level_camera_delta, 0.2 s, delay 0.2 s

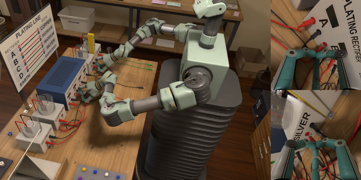R -205 945 1202, -73 67 16, 65 74 -15, 2, tips 0 -7 130, 8 4 133, -10 4 133. L -264 946 920, -71 69 13, -68 -72 12, 2, tips 0 7 130, 9 -3 133, -9 -4 133. Base. Camera 1829, 4 69 72, 100 -6 0

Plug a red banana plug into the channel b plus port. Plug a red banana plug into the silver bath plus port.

R482498504500500500498t500502499i493497495m507498495 L481498503500500500498t500498498i491504493m510504493 B500500500
